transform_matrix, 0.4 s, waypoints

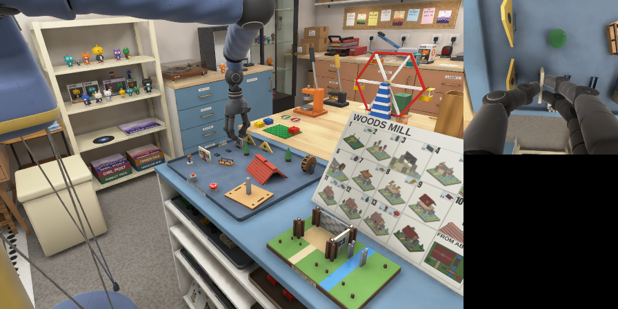R 827 -198 59, 0 -1 -100, -98 17 0, 0, tips 0 -11 176, 15 12 177, -15 10 178. Camera -47 -1036 544, 63 64 -43, 69 -72 -7
matrix: -0.173 -0.985 0.003 0.827 -0.985 0.173 -0.008 -0.198 0.007 -0.004 -1.000 0.059; gripper: 0.000; thumb: 0.000 -0.011 0.176; index: 0.015 0.012 0.177; middle: -0.015 0.010 0.178

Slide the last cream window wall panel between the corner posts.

matrix: -0.181 -0.984 0.002 0.826 -0.984 0.181 -0.007 -0.200 0.007 -0.003 -1.000 0.084; thumb: 0.000 0.010 0.166; index: 0.015 -0.003 0.172; middle: -0.015 -0.007 0.170
